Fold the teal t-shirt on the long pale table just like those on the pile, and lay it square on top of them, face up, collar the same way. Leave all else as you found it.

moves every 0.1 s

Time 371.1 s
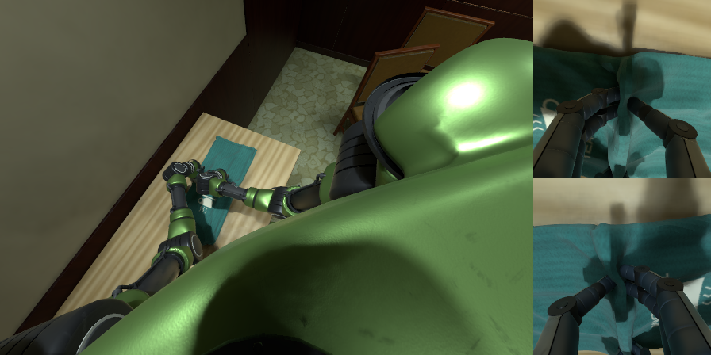C568 R443726328500600500466500406003t500486645i512505647m488507646e517648285 L409727340500600500533500594004t500514645i512493646m488493646e436647247

R501489500 L501489500
hold
hold
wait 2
R500491499t500511496i500490496m500493498 L500490499t500490496i500508497m500508497
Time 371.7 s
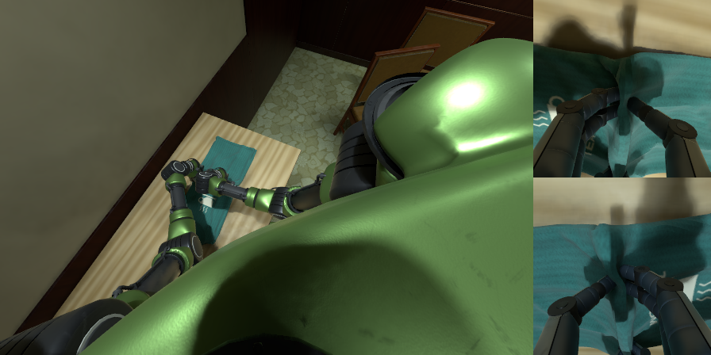C568 R444725328500600500466500406003t500486645i512505647m488507646e517648284 L410725340500600500533500594004t500514645i512493646m488493646e436647246

R501482499t500517492i500485493m500488495 L500481499t500484493i500513495m500512495
R501475499501500501500t500520491i500483492m500486494 L500474499t500481491i500515493m500514493
R501473498 L501474499
R501473498 L501473499
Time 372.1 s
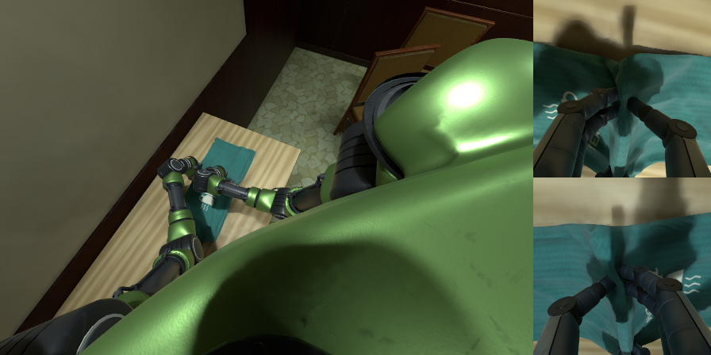C568 R444717328499600501466500406002t500486645i512504647m488506646e519649284 L409718340500600500533500594003t500513645i512493646m488494646e437647245

R501474499500500501500 L500473499
R501474499500500501500 L500473499
R501474499 L500474499
R500474499501500501500 L501474499
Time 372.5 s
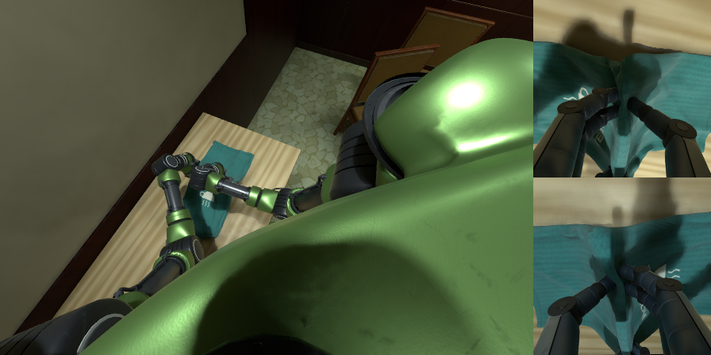C568 R444708328498600501466500406002t500486645i512504647m488506646e521649283 L409709340500600500533500594003t500513645i512493646m488494646e437648244

R500475499 L501474499
R501475499 L501474499
R501475499500500501500 L501475499
R501474499501500501500 L501475498
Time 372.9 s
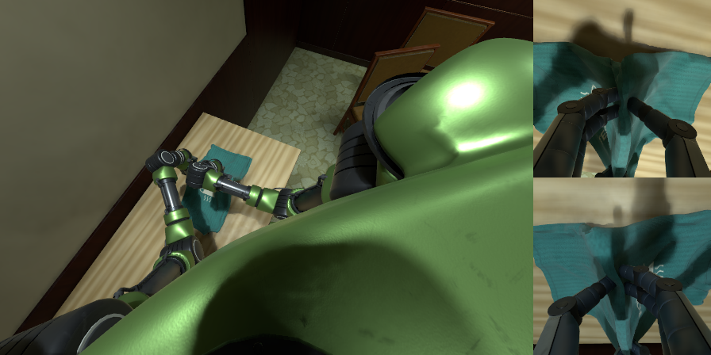C568 R443700328497600501466500406002t500486645i512504647m488506646e521649283 L409700340500600500533500594003t500513645i512493646m488494646e437648243

R501475499501500501500 L501475498
R501475498502499501500 L500475498501500500500
R500475498 L500475498
R500475498 L500475498502499499500
